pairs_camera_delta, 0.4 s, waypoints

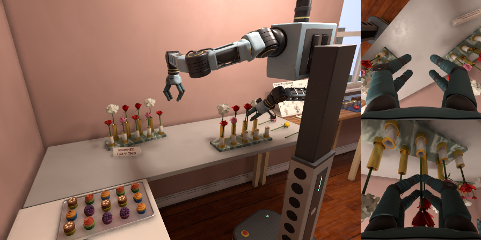R 423 -20 1285, -45 52 72, -72 27 -64, 0, tips 19 -6 130, 19 7 130, -19 10 131, -19 -8 131. L -34 -124 1199, 3 93 35, -95 -9 31, 35, tips 18 25 131, 19 -26 131, -19 -25 131, -19 26 131. Base. Camera 1442, -3 -94 -35

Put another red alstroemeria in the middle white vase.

R: position x=-4 y=+1 z=+2 rotation rx=-0.3 ry=-0.2 rz=+0.1 thumb thumb_x=+0 thumb_y=+2 thumb_z=-1 index index_x=+0 index_y=-4 index_z=-2 middle middle_x=+0 middle_y=-5 middle_z=-2 ring ring_x=+0 ring_y=+6 ring_z=-3 | L: position x=+0 y=+0 z=+0 rotation rx=+0.1 ry=+0.0 rz=+0.0 grip=+1 thumb thumb_x=+0 thumb_y=+1 thumb_z=+0 index index_x=+0 index_y=+0 index_z=+0 middle middle_x=+0 middle_y=+0 middle_z=+0 ring ring_x=+0 ring_y=+0 ring_z=+0 | base forward=+0 left=+0 turn_left=+0.0
